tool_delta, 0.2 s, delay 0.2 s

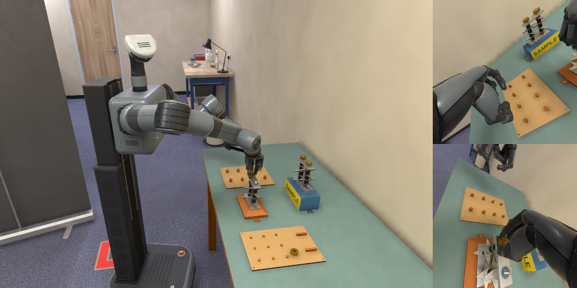R 150 598 1043, 0 100 -1, 41 1 91, 19, tips 17 28 124, 25 62 125, 6 66 125, -13 42 57. L 80 551 1276, 0 100 -1, -99 0 -16, 15, tips 17 -25 108, 26 -69 109, 6 -44 75, -13 -40 67. Base. Camera 754, 0 40 91, 100 0 0

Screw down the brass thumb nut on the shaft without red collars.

R499501498499499538485t501509498i500495499m500493498r500501499 L500500500t500501500i500501500m500500500r500500499 B500500500
